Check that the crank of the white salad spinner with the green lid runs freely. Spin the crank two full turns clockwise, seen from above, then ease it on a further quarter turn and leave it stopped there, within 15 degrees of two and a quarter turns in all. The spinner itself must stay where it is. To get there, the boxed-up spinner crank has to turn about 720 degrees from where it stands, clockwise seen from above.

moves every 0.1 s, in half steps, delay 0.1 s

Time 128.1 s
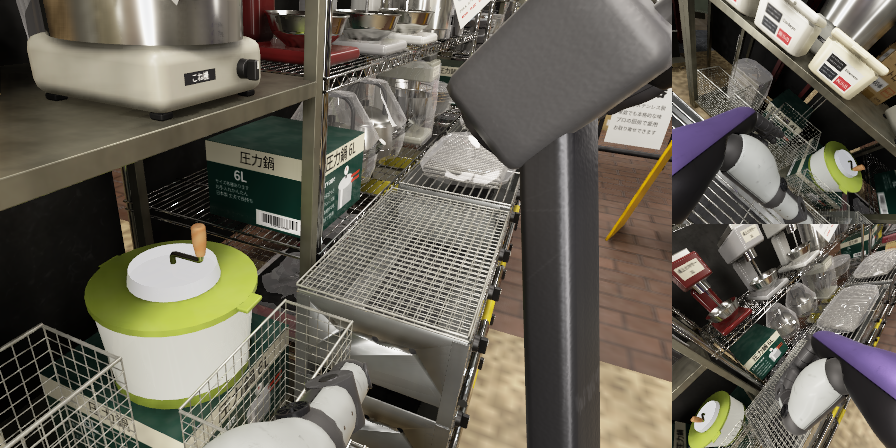C526 R595544468418552475487526596000t539582642i530585718m511576631r483569621l461567606e683583371 L484566302496548588591465523168t526518716i537318718m507317719r478316713l451319680e548573140

R492504492504498501500t498496499
R478510481510496497500i499503501
R465518470518494497500i499505502e530506471
R448524458524492498500e558504460
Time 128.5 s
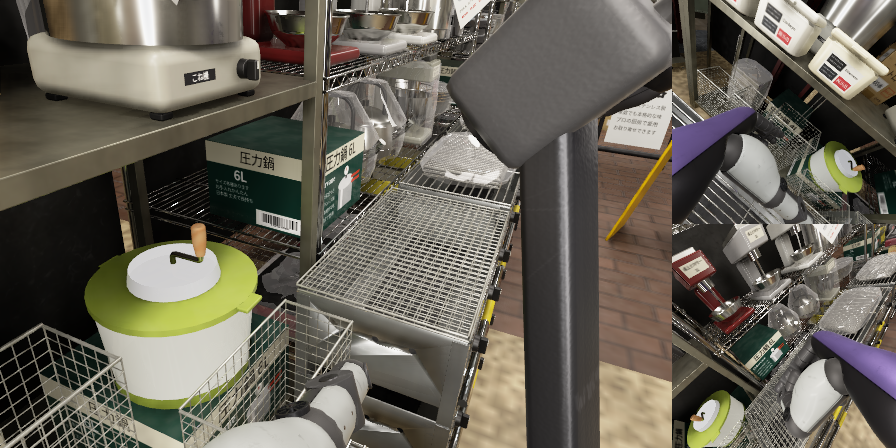C526 R591546466420554476485521597000t537578641i529588719m511576630r482570616l461568605e686584367 L484566302496548588591465523168t526518716i537318718m507317719r478316713l451319680e548573140

R437534448528490497500i500501500e569502455
R429536442532490498500i501496499e572496458
R426538441535490499500i501493498e555498459
R427538443533490500500i501491497e526504458
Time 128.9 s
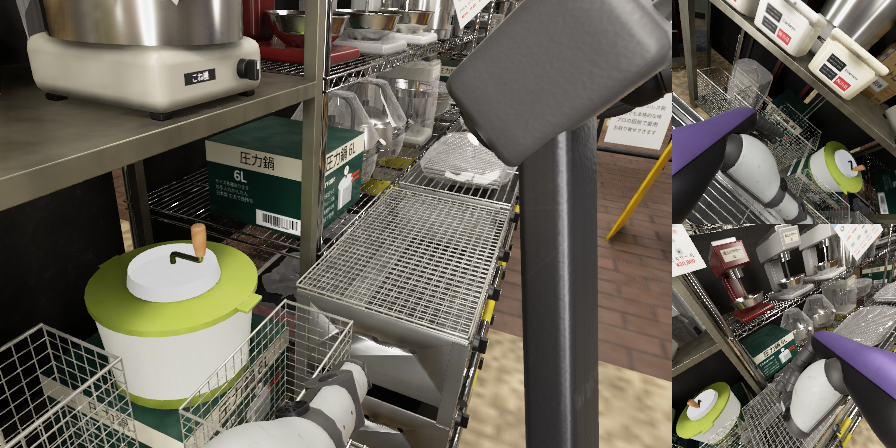C526 R576554456425564482476500597000t537577641i529589720m511576630r482570616l461568605e703583359 L484566302496548588591465523168t526518716i537318718m507317719r478316713l451319680e548573140

R425536443533488500500i500496499e526500473
R423536444533488500500e512502474
R424538446533488500500
R422538446531488500500e492506486
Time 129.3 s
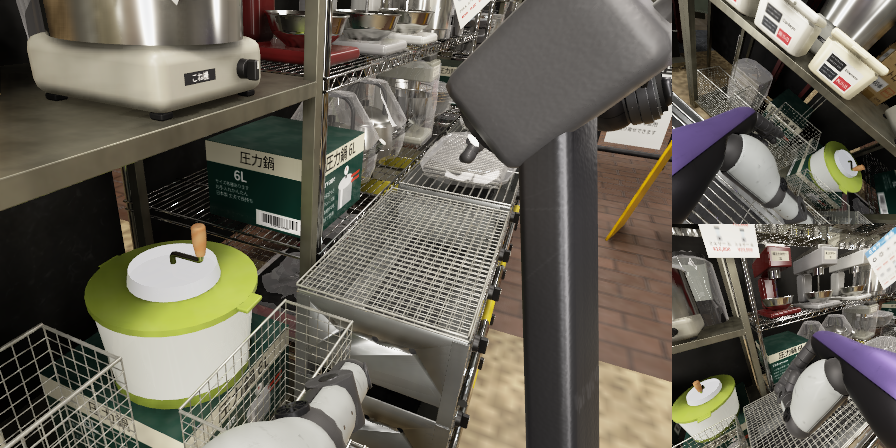C526 R559563445429570492466477591000t537577641i530583718m511576630r482570616l461568605e707583354 L484566302496548588591465523168t526518716i537318718m507317719r478316713l451319680e548573140

R420536449533488500500e497500503
R421536451533486500500
R417536452531486500500
R415538454531486500500
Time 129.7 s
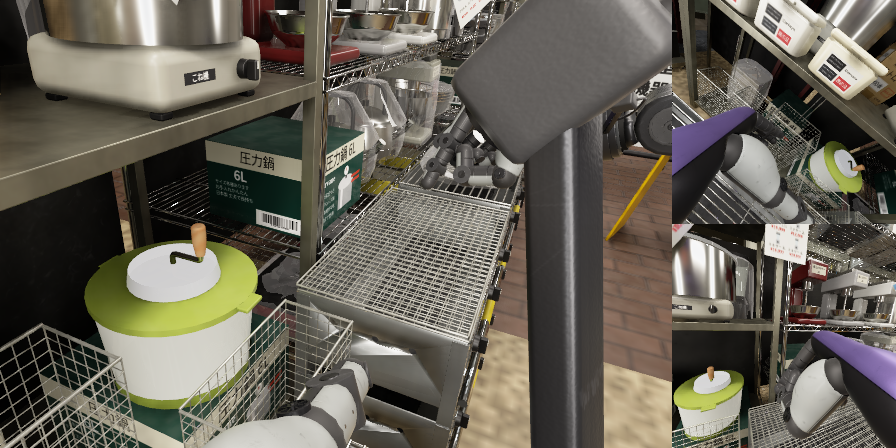C526 R541572435433574503456456579000t537577641i530583718m511576630r482570616l461568605e704584353 L484566302496548588591465523168t526518716i537318718m507317719r478316713l451319680e548573140

R414536456533486500500 L502498499
R415534458532486498500e449510509
R412532463531486498500e454504537
R411532468531486498500e449502542
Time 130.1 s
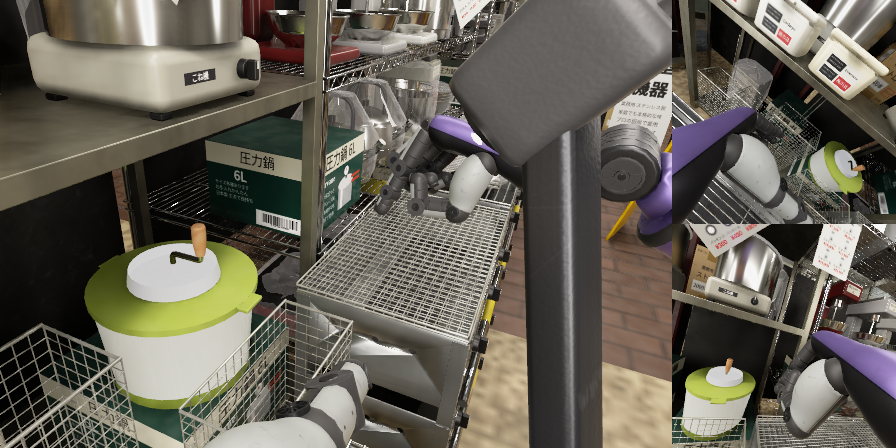C526 R521580427435574516447441560000t537577641i530583718m511576630r482570616l461568605e695586355 L484566302496548588591465523168t526518716i537318718m507317719r478316713l451319680e548573140

R410532472532486498500e438502531
R407530477532486498500e430502527
R407528483531484498500e426500532
R409524493522488498500e419498530
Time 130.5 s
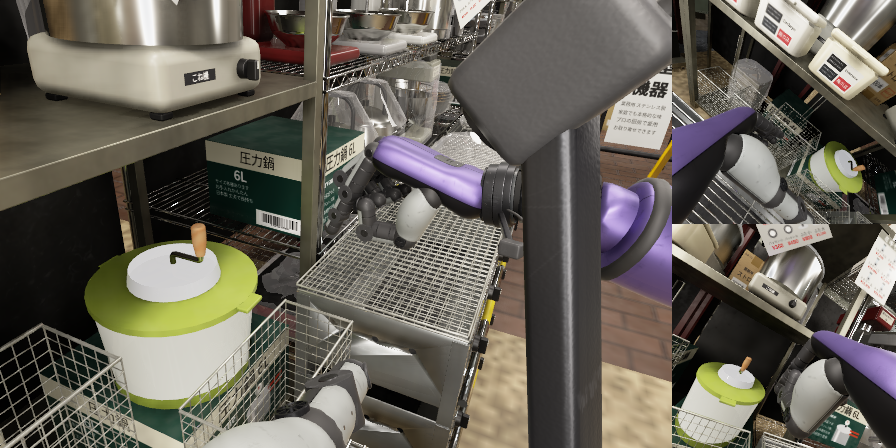C526 R501588423436572528439431538000t537577641i530583718m511576630r482570616l461568605e682586360 L484566302496548588591465523168t526518716i537318718m507317719r478316713l451319680e548573140

R414518502511494501500
R423510508503496503500
R435508511
R448504514
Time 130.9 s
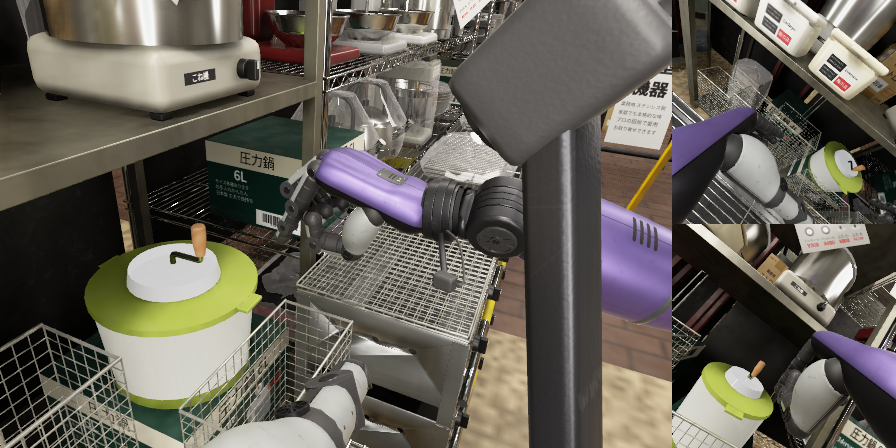C526 R482592424436570531437428529000t537577641i530583718m511576630r482570616l461568605e666586363 L484566302496548588591465523168t526518716i537318718m507317719r478316713l451319680e548573140

R460500513
R474498511
R484498508
R491500504
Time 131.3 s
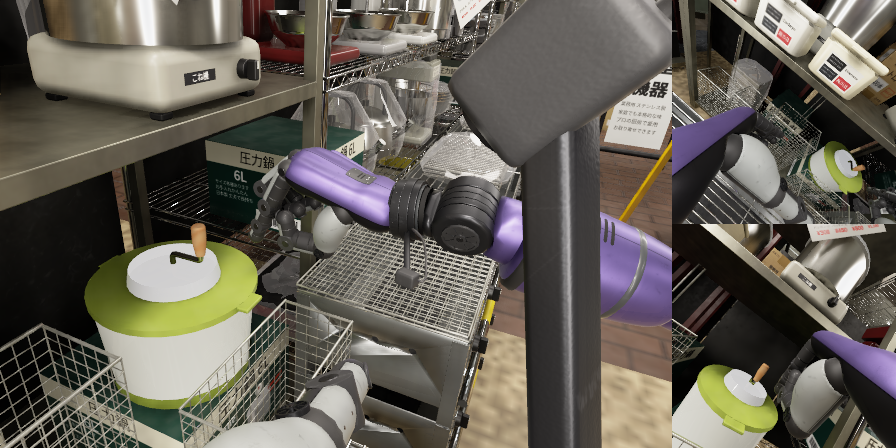C526 R474593427435570531437428529000t537577641i530583718m511576630r482570616l461568605e660585365 L484566302496548588591465523168t526518716i537318718m507317719r478316713l451319680e548573140

hold
hold
R502496501
hold
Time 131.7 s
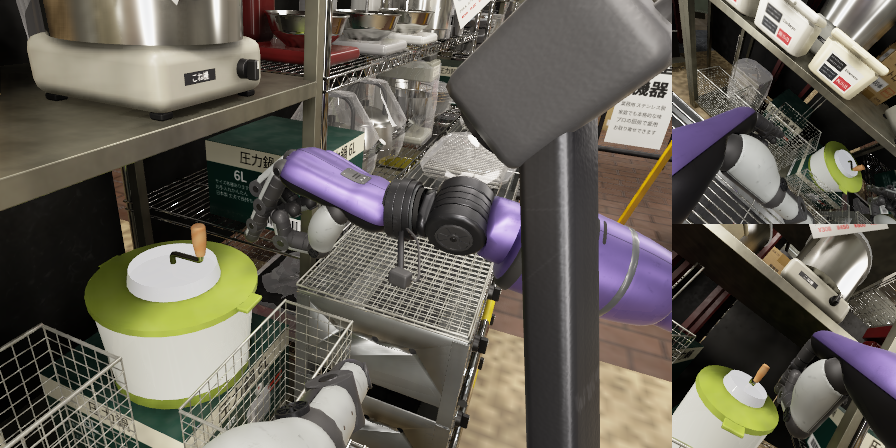C526 R473593427435569531437428529000t537577641i530583718m511576630r482570616l461568605e659585364 L484566302496548588591465523168t526518716i537318718m507317719r478316713l451319680e548573140

hold
hold
R501494498
hold
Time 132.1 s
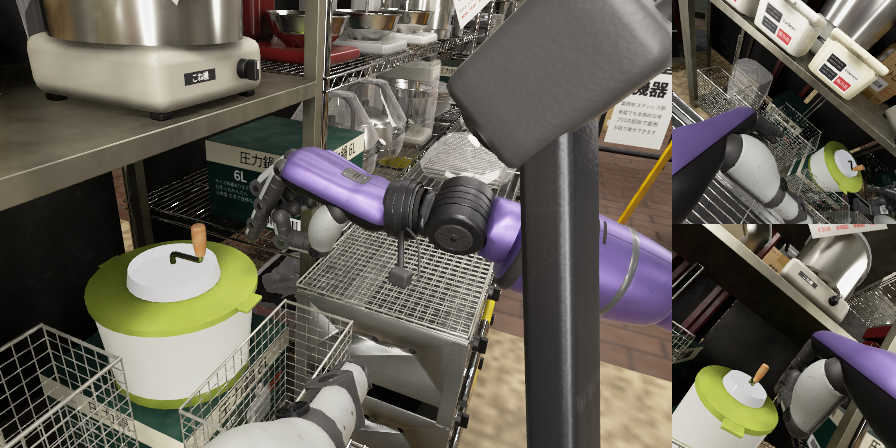C526 R473593427435569531437428530000t537577641i530583718m511576630r482570616l461568605e659585364 L484566302496548588591465523168t526518716i537318718m507317719r478316713l451319680e548573140

R502496499
hold
R502498499
R500498500
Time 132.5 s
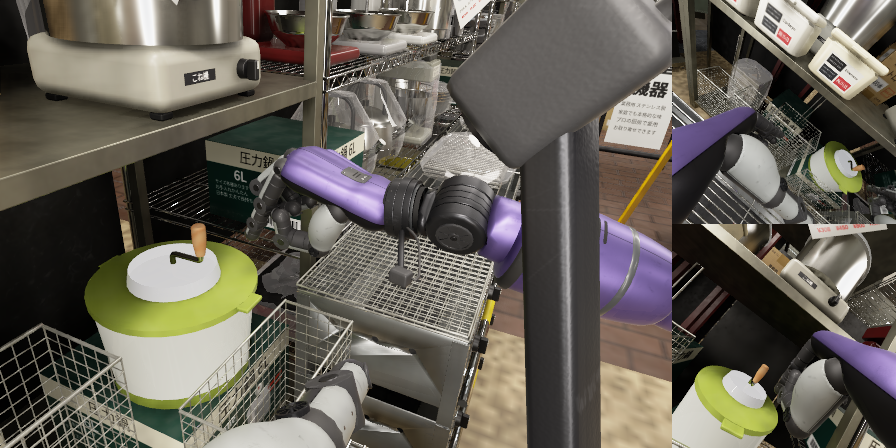C526 R473592427435569531437428530000t537577641i530583718m511576630r482570616l461568605e659585364 L484566302496548588591465523168t526518716i537318718m507317719r478316713l451319680e548573140

R491498506
R480496511
R467496517
R462496520
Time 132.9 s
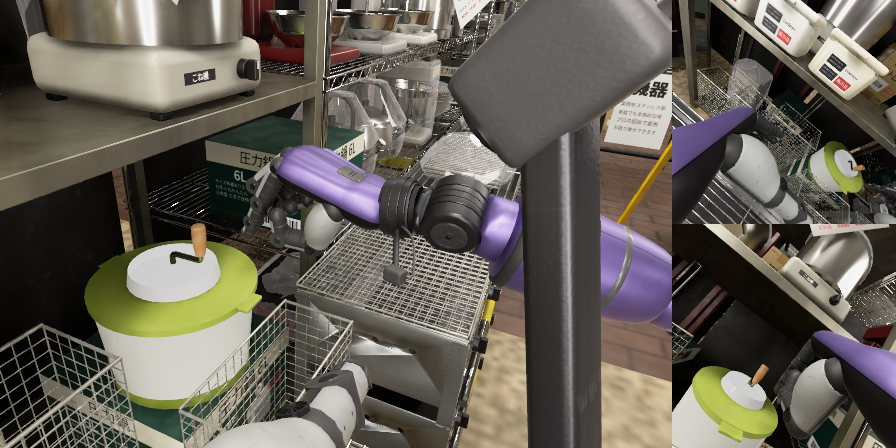C526 R469592429435569531437428529000t537577641i530583718m511576630r482570616l461568605e655583366 L484566302496548588591465523168t526518716i537318718m507317719r478316713l451319680e548573140

R458496521
R459496517
R457494511
R455494503
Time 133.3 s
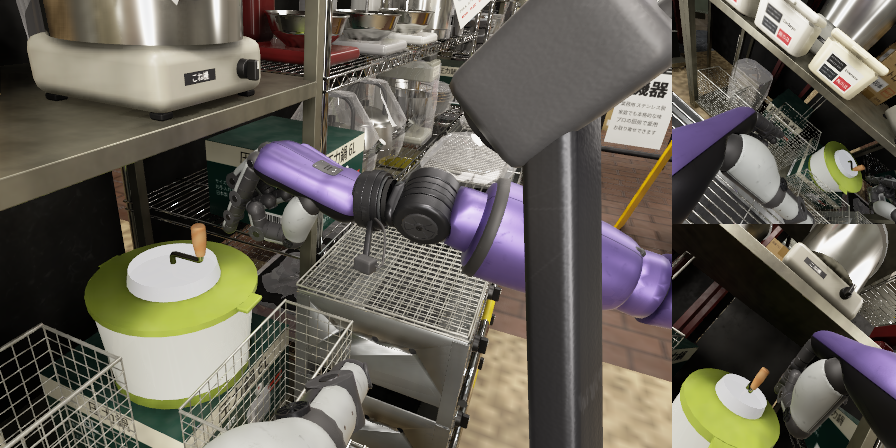C526 R460592434435570530437428530000t537577641i530583718m511576630r482570616l461568605e645580370 L484566302496548588591465523168t526518716i537318718m507317719r478316713l451319680e548573140

R463496491
R471496477
R484496463
R492496453
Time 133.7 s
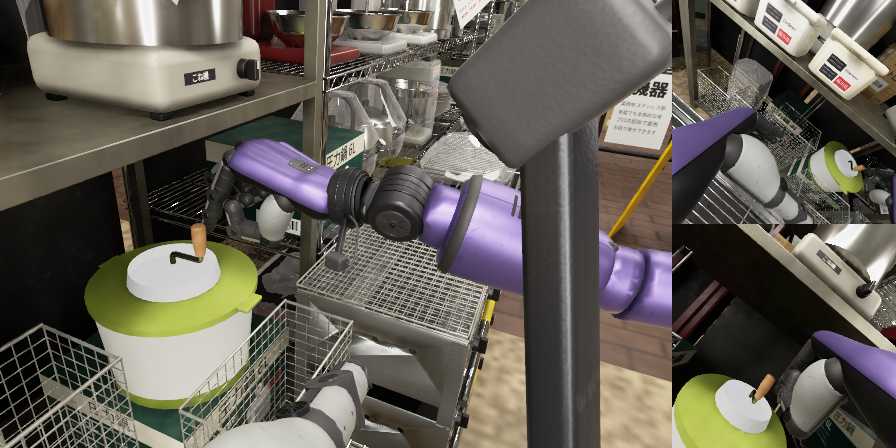C526 R452592431435570530437428529000t537577641i530584718m511576630r482570616l461568605e638580366 L484566302496548588591465523168t526518716i537318718m507317719r478316713l451319680e548573140

R486498448i500499500
R476498446i500498499
R463498452i500499500
R455498462
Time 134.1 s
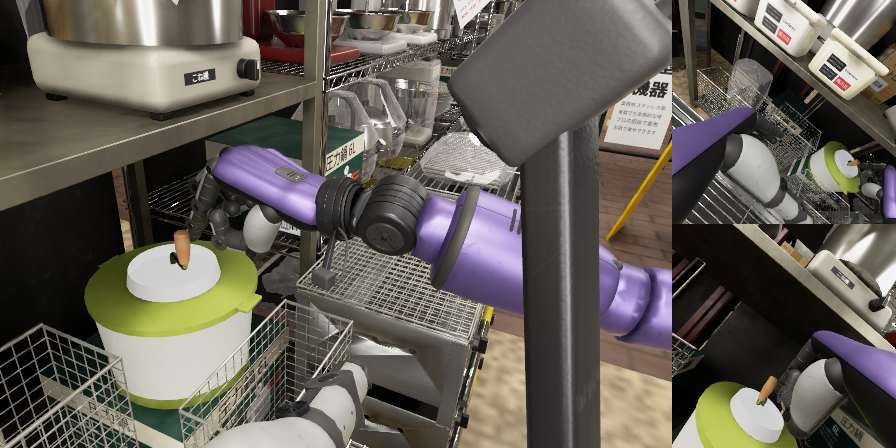C526 R447592420435569530437428529000t537577641i531581717m511576630r482570616l461568605e632580355 L484566302496548588591465523168t526518716i537318718m507317719r478316713l451319680e548573140

R448496474e434476484
R446498485i500502501e436470507
R444496498e435466519
R445496512500500500500e433464530
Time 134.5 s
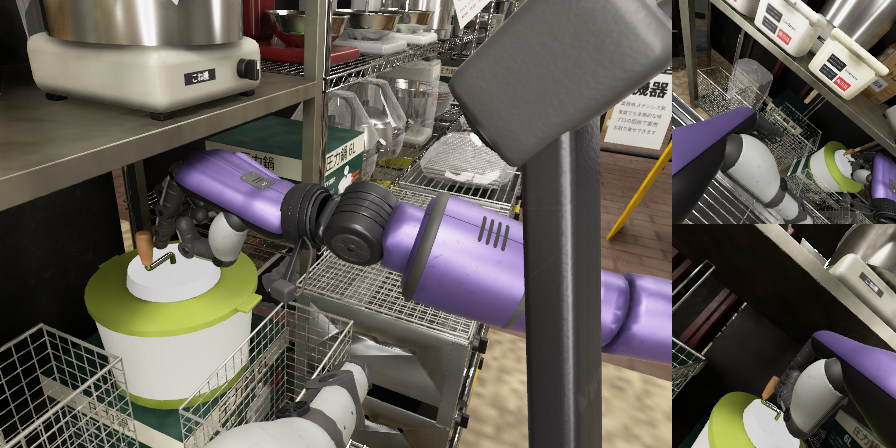C526 R435592416435569531437428530000t537577641i530583718m511576630r482570616l461568605e621576353 L484566302496548588591465523168t526518716i537318718m507317719r478316713l451319680e548573140

R451496527
R461496539i499503501
R469494547
R479496555i499503501
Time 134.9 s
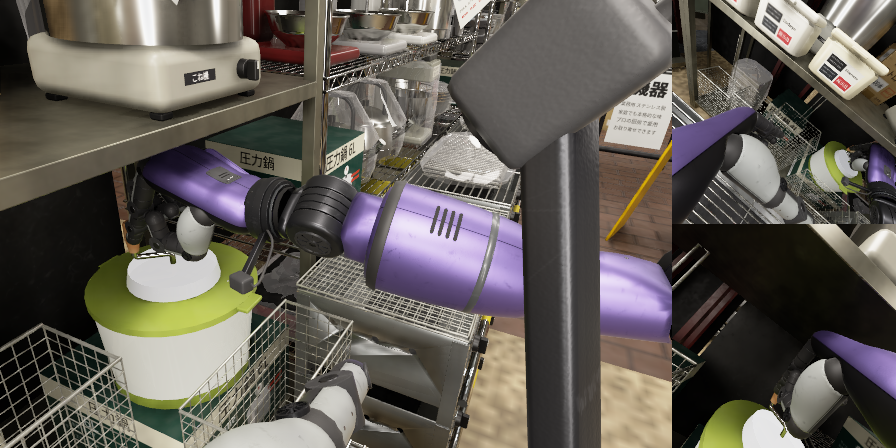C526 R424592422435570531437428530000t537577640i530583718m511576630r482570616l461568605e611569360 L484566302496548588591465523168t526518716i537318718m507317719r478316713l451319680e548573140

R493496562
R506496563
R520494561
R530494558
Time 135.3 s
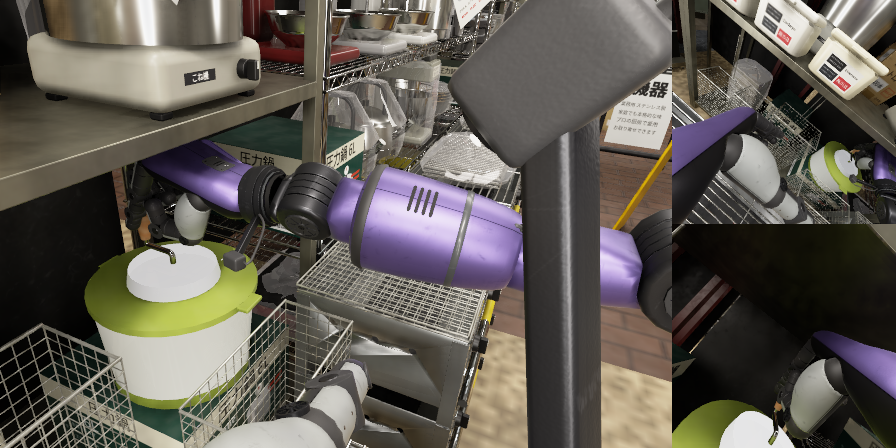C526 R422592434435570531437428530000t537577641i530585718m511576630r482570616l461568605e610565370 L484566302496548588591465523168t526518716i537318718m507317719r478316713l451319680e548573140

R543496553
R550498543i500499500
R558498530
R560498517
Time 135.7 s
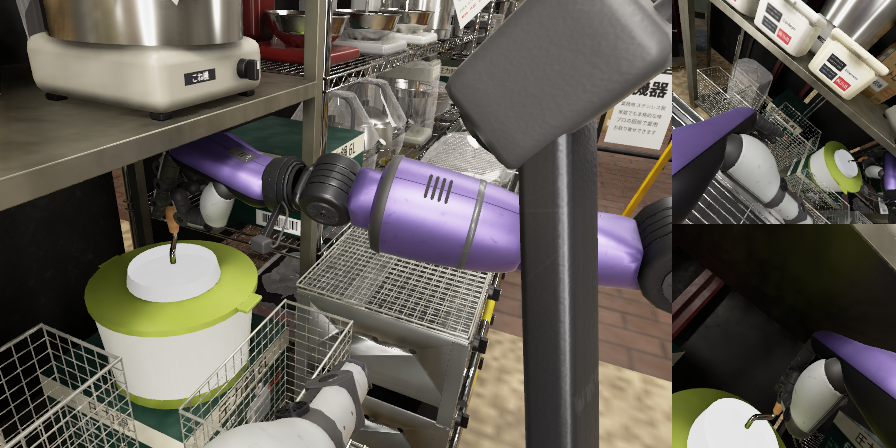C526 R431592444435569531437428530000t537577641i530584718m511576630r482570616l461568605e620568379 L484566302496548588591465523168t526518716i537318718m507317719r478316713l451319680e548573140

R561498503i500499500
R557500489i500498499
R554500476i500499500
R549502464e535516491
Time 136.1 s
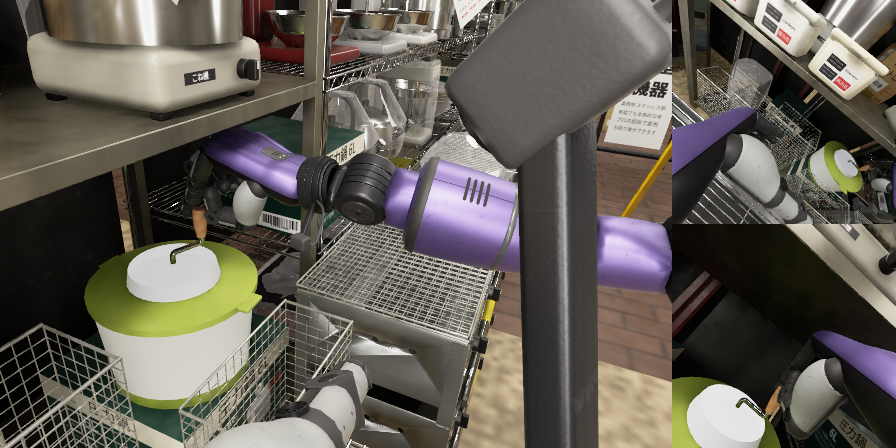C526 R444591443435569531438428530000t537577640i530582717m511576630r482570616l461568605e633573380 L484566302496548588591465523168t526518716i537318718m507317719r478316713l451319680e548573140

R538500455e524516481
R526500448
R513502441
R502500437i500502501
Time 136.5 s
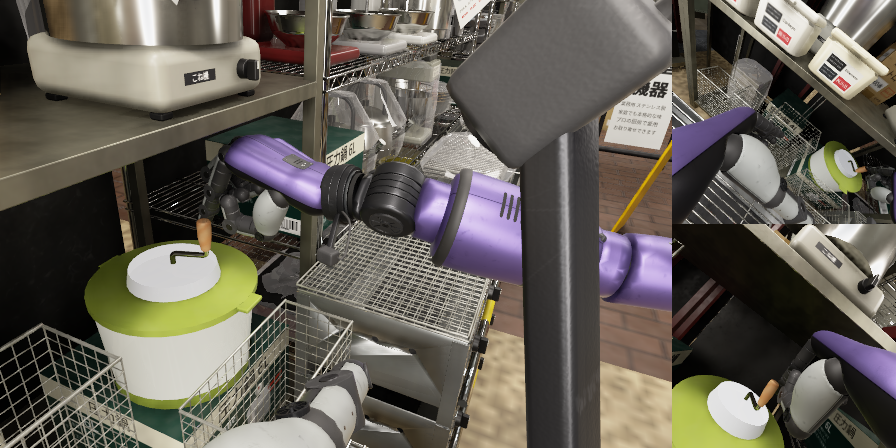C526 R451592433435569531438428530000t537577640i530582718m511576630r482570616l461568605e640578373 L484566302496548588591465523168t526518716i537318718m507317719r478316713l451319680e548573140

R488498439
R476498442
R464500450
R456498460
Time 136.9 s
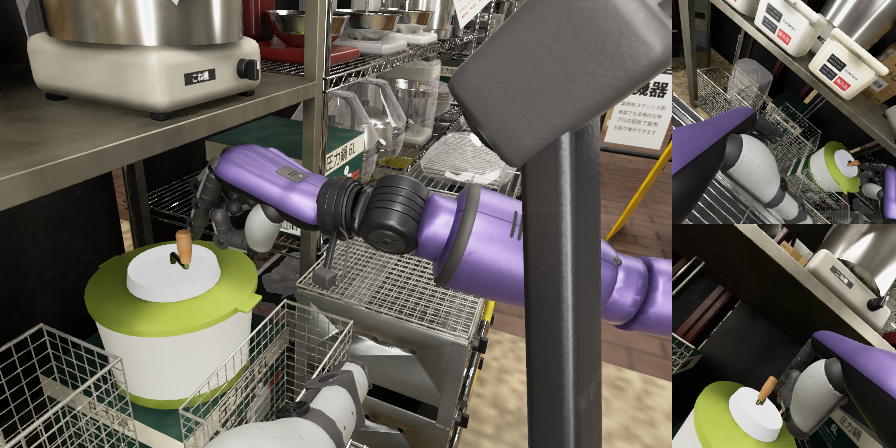C526 R448592421435569531437428530000t537577641i530585718m511576630r482570616l461568605e635580362 L484566302496548588591465523168t526518716i537318718m507317719r478316713l451319680e548573140

R451498470i500499500
R445496481i500498499
R443496494i500499500
R445494510
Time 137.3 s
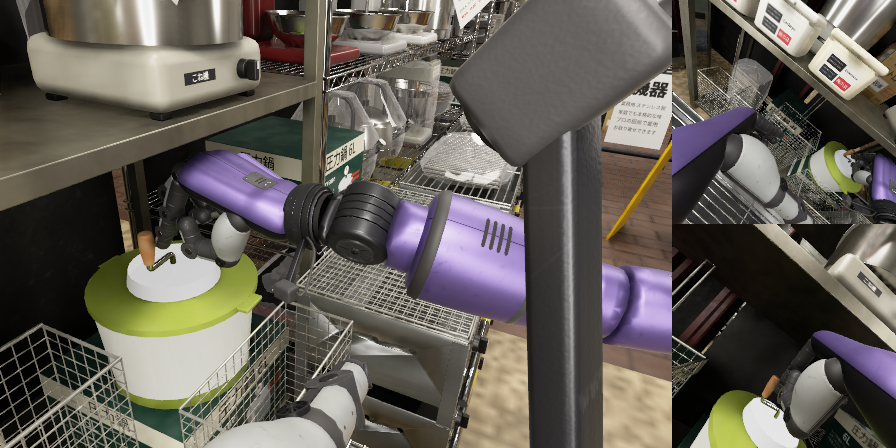C526 R436592416435570531437428530000t537577640i531581717m511576630r482570616l461568605e622576357 L484566302496548588591465523168t526518716i537318718m507317719r478316713l451319680e548573140

R450494523
R457494534
R466494544i499502501
R477496554
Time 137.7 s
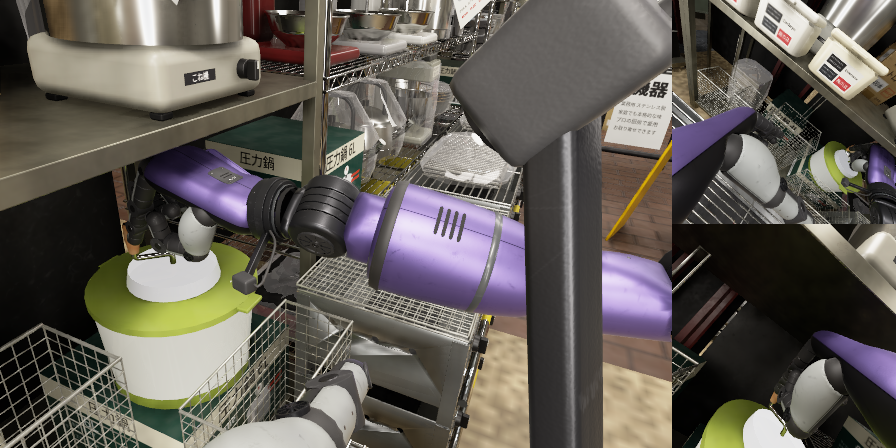C526 R425592421435570531437429530000t537577641i530583718m511576630r482570616l461568605e611569360 L484566302496548588591465523168t526518716i537318718m507317719r478316713l451319680e548573140

R489494559
R502494562
R517494564
R526494561i499503501
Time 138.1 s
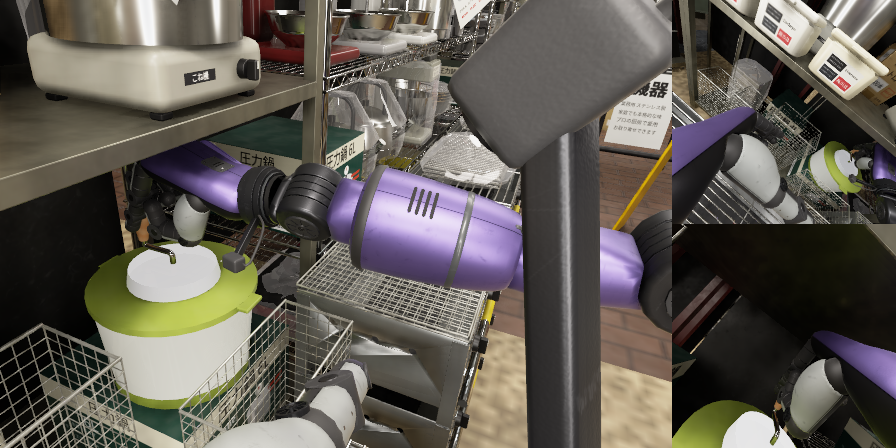C526 R422592433435570531437428530000t537577641i530582718m511576630r482570616l461568605e610565370 L484566302496548588591465523168t526518716i537318718m507317719r478316713l451319680e548573140

R539496554
R549496543e529496548
R554496533i500501500
R558496522
